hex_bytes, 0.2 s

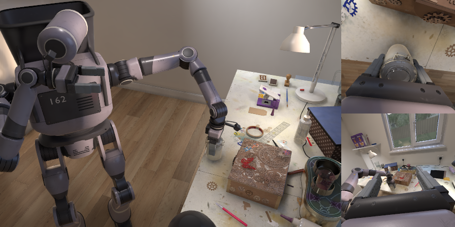R -229 472 829, 100 7 5, 5 1 -100, 94. L 203 937 1019, 0 100 0, -39 0 -92, 72. Camera 995, 0 59 81, 100 0 0

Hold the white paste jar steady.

60081583F80E8007FF6CF7D783F6E27F58017E3584
